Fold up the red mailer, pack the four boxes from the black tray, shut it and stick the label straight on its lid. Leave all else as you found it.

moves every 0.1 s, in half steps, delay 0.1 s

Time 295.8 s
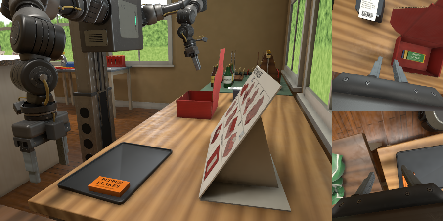C515 R435571376500600500536500593074e414475426 L546538601533594489468500405030e552443653

R532500488
R511500496
hold
hold
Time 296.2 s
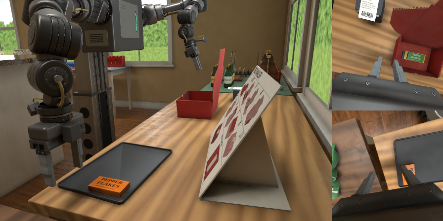C515 R441571374500600500536500593074e420478426 L546538601532594489468500405030e552443653

hold
R475500510
R449500519
R435498524
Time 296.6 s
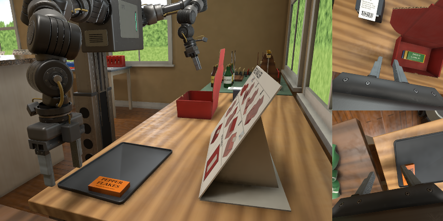C515 R438571375500600500536500593074e413475426 L547539601532594489468500405030e552443653

R445498522
R468498516
R489500506
hold
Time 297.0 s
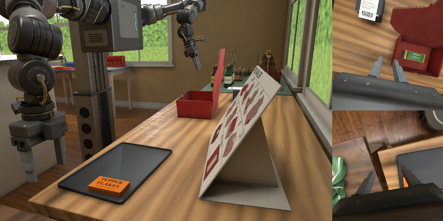C515 R429571378500600500536500593074e405472427 L546538601533594489468500405030e552443653

R500500500
hold
hold
R525498490
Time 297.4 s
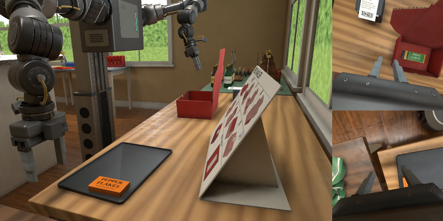C515 R429571378500600500536500593074e405472427 L546538601532594489468500405030e552443653

R551498481
R565500478
R555502480
R532500488
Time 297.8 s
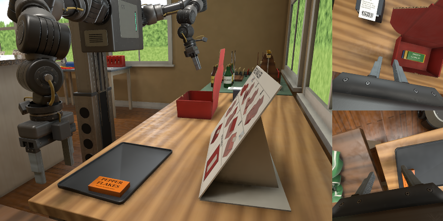C515 R438571375500600500536500593074e417477426 L546538601532594489468500405030e552443653

hold
hold
R498500500
hold
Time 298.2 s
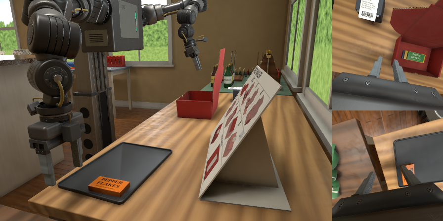C515 R441571374500600500536500593074e420478426 L546538601533594489468500405030e552443653

R487500504
R462500515
R441498523
R439498523
